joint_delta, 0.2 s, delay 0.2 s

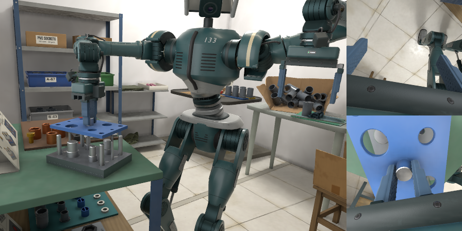R joints 90 35 -94 91 -90 86 -50, 501 -155 144, 0 0 -100, -96 -27 0, 23. L joints 29 115 -21 122 114 -88 21, 294 425 279, 0 0 -100, 0 -100 0, 110. Torso joints 379. Base. Camera 1037 505 361, -82 -53 -22, -55 83 5

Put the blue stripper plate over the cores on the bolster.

R492499497499493493501477 L501501498501500501500500 B500500500
